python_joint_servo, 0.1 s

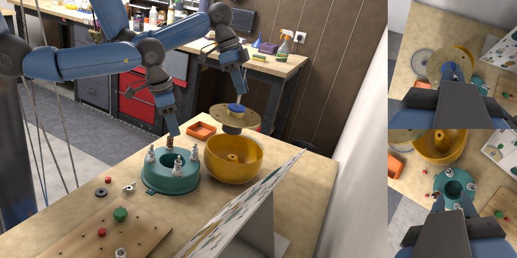R joints -42 24 78 0 -82 0, 512 170 175, 26 23 -94, 67 -75 0, 42. L joints 17 21 100 6 -92 -11, 628 356 279, 49 3 -87, 7 -100 0, 10. Torso joints 845. Camera 904 -464 572, -40 79 -47, 85 51 12
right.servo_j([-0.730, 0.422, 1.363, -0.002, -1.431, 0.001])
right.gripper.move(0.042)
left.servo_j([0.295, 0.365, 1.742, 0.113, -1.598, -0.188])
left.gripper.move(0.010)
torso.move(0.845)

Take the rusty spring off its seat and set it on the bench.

right.servo_j([-0.757, 0.420, 1.369, -0.005, -1.435, 0.010])
left.servo_j([0.296, 0.363, 1.755, 0.114, -1.606, -0.188])
left.gripper.move(0.000)
